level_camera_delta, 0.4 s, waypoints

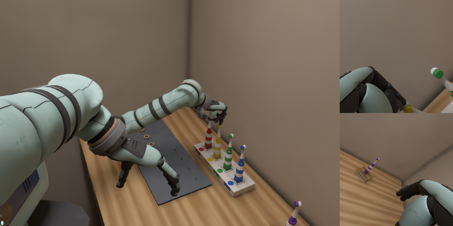R -48 380 348, 0 100 0, 99 0 -10, 81, tips 13 -10 103, 18 89 104, 3 90 105. L 179 587 839, 19 98 8, -89 21 -42, 0, tips 17 -37 68, 15 -38 104, 5 -37 63. Base. Camera 1586, -1 54 84, 100 2 0

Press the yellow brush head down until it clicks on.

R502501501500500500500 L501511501500500501500t501500500i499497501m500500500 B500500500
